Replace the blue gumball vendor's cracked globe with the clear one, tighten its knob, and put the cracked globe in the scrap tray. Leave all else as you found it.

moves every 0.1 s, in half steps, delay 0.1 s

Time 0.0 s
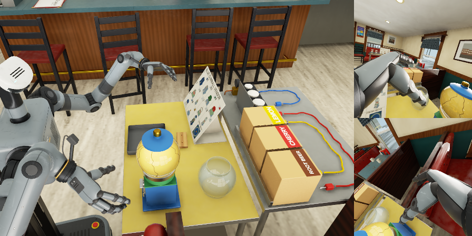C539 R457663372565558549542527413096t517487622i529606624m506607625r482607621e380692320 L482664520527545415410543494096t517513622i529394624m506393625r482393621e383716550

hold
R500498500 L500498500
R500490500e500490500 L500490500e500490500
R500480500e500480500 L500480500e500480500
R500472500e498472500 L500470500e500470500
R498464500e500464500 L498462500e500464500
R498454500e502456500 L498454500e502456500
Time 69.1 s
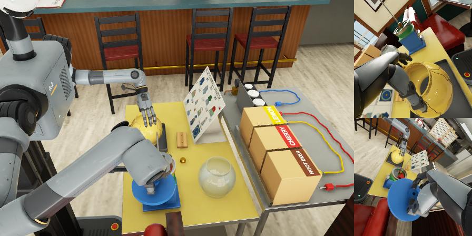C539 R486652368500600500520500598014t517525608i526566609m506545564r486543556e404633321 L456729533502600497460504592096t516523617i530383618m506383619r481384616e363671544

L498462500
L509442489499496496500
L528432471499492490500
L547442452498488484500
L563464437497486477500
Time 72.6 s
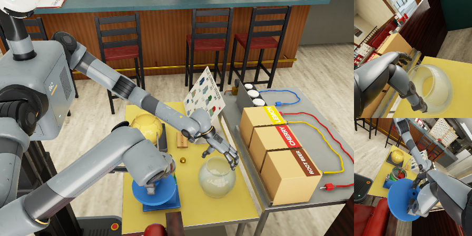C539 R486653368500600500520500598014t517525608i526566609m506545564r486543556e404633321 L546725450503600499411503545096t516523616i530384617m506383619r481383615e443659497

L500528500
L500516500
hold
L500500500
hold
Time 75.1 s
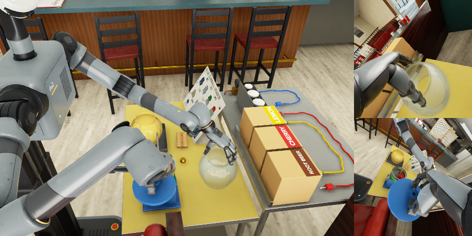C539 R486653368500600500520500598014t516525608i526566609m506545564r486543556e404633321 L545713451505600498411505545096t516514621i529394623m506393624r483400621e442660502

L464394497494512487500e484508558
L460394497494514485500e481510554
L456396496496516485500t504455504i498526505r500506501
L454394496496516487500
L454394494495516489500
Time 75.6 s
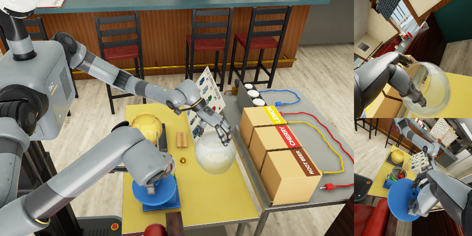C539 R486652368500600500520500598014t516525608i526566609m506545564r486543556e404633321 L536685450517598492418518554096t517514621i529394623m506393624r483400621e438662518

L452396494497516490500
L450398496497516492500
L448400495499516494500
L446400495499516494500
L444400493501516496500
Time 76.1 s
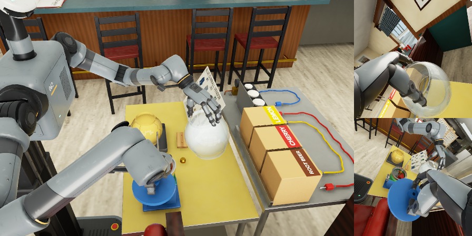C539 R486652368500600500520500598014t516525608i526566609m506545564r486543556e404633321 L523659449523596487428526565096t518514621i529394623m506393624r483400621e437659526

L440402492500516498500e519460523
L437406492502516500500e521456523
L431410491502518502500
L427414491503518504500t501456504i498525505m500517501r500505501
L421422490503520508500
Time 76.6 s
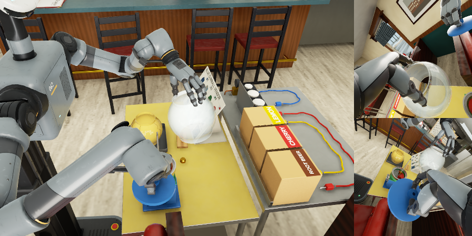C539 R486653368500600500520500598014t516525608i526566609m506545564r486543556e404633321 L507634447522596485439525575096t518514621i529394623m506393624r483400621e442650530

L413432487503520510500
L405448486505522511500
L403468485504522513500
L425518488503516510500
L451566492501510508500
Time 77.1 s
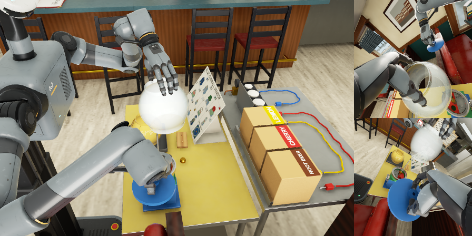C539 R486652368500600500520500598014t516525608i526566609m506545564r486543556e404633321 L483622444511598486451518586096t517514621i529393623m506393624r483400621e446644530

L478596497e451568508
L494604501e443572507
L500608502e440562514
L498606500e439550518
L498604500
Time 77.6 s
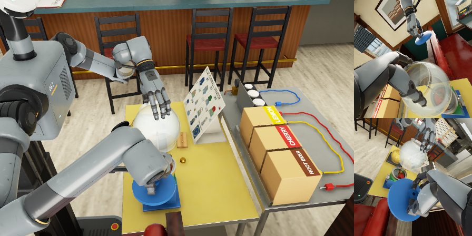C539 R486653368500600500520500598014t516525608i526566609m506545564r486543556e404633321 L479649443507599486453516587096t517514621i529394623m506393624r483400621e433659533

L498598500
L498580500t501456504i499525505r500505501
L500560502i499525505r500505501
L500544502i499525505r500505501
L500534500i499525505r499505501
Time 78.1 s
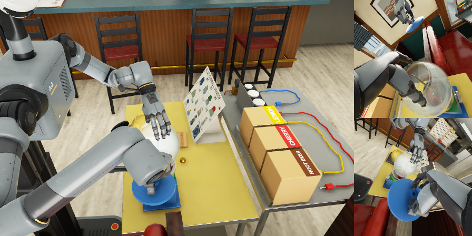C539 R486652368500600500520500598014t516525608i526566609m506545564r486543556e404633321 L479671443507599486453516587096t517514621i529394623m506393624r483400621e420668536

L498518500i499524505r499505501
Li499524505m500518501r499505501
Li499524505r499505501
Li499524505r499505501
L500498500i499524505r499505501
L502504500498500502500i499524505r499505501
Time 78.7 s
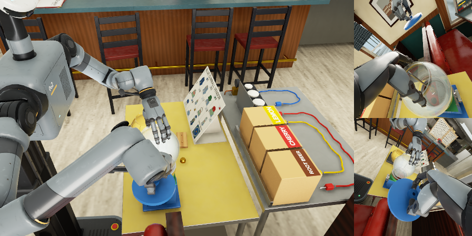C539 R486652368500600500520500598014t516525608i526566609m506545564r486543556e404633321 L479675443508599486453516587096t517514621i529393623m506393624r483400621e418669537

L502508502497502506500i499524505r499505501
Li499524505r499505501
Li499524505r499505501
L500498500i499524505r499505501
Li499524505r499505501
Li499524505r499505501
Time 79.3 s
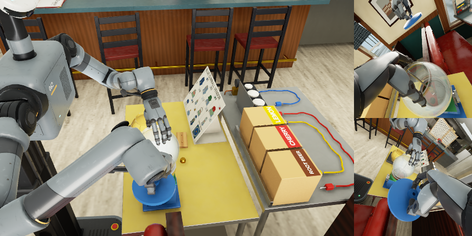C539 R486652368500600500520500598014t516525608i526566609m506545564r486543556e404633321 L479676444505599485454516587096t517514621i529393623m506393624r483400621e417669537

L498500500i499524505r499505501
L498504500i499524505r499505501
L498506500i499524505r499505501
L500506500i499524505r499505501
L500508500i499524505r499505501
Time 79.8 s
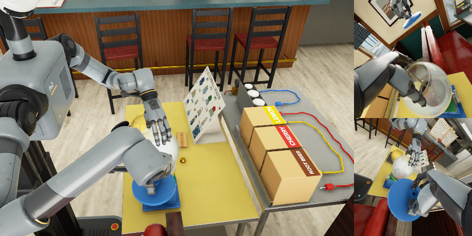C539 R486652368500600500520500598014t516525608i526566609m506545564r486543556e404633321 L479677443505599485454516587096t517514621i529393623m506393624r483400622e417669537

L498508502i499524505r499505501
L496504503i499524505r499505501
L495500507i499524505r499505501
L495498507i499524505r499505501
L495498507i499524505r499505501
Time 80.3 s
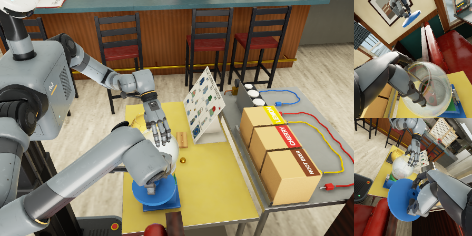C539 R486652368500600500520500598014t516525608i526566609m506545564r486543556e404633321 L479679444505599485454516587096t517514621i529393623m506393624r483400622e416670537

L497498506t502457504i499524505r499505501
Li499524505r499505501
L500500500504500502500i499524505r499505501
L501502496506500503500i499524505r499505501
L503502492508500503500i499524505r499505501
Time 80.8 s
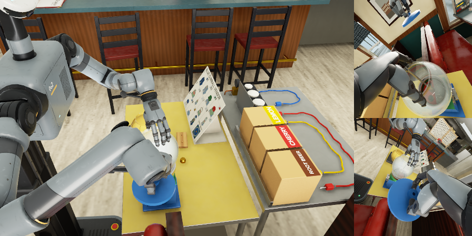C539 R486652368500600500520500598014t516525608i526566609m506545564r486543556e404633321 L479679445504599486454514587096t517513622i529393623m506393624r483400622e415669538

L503502490507498505500i499524505r499505501
L505502491507498505500i499524505r499505501
L505502491508500503500i499524505r499505501
L503502490508500503500i499524505r499505501
L503502490506500503500i499524505r499505501
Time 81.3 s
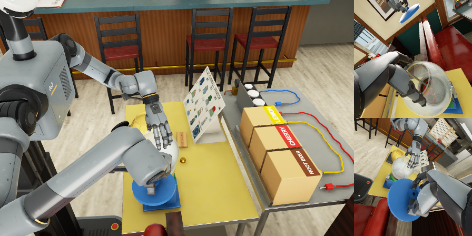C539 R486652368500600500520500598014t516525608i526566609m506545564r486543556e404633321 L480680442501600492453507588096t517513622i529393623m506393624r483400622e421668535

L505502491504500502500i499524505r499505501
L503502494i499524505r499505501
L502502496502500500500i499524505r499505501
Li499524505r499505501
Li499524505r499505501
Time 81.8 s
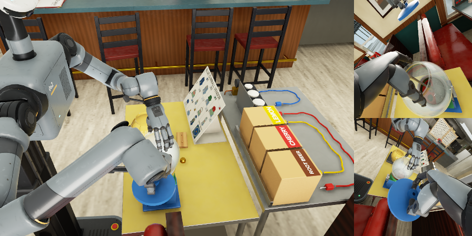C539 R486652368500600500520500598014t516525608i526566609m506545564r486543556e404633321 L481681440500600496453504588096t517514622i529393623m506393624r483400622e424667532

Li499524505r499505501
Li499524505r499505501
L500502500t501468505i500518504m500514501r499504501
Lt500490503i500506502m500505501r500501500
Lt500501500i500499500m500499500r500499500
Li500499499m500499500r500498500
Rt506521492 Lt500501499i500499499m500498499r500498500
Lt500502499i500498499m500498499r500497500
Lt500505497i501494496m500494496r499493498
